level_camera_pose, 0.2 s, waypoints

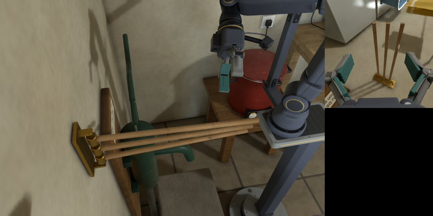R 137 437 462, -10 44 -89, 9 -89 -45, 96. Camera 1763, -4 74 67, 100 6 0
R534609365490544411509411455096

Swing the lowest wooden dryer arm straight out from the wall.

done
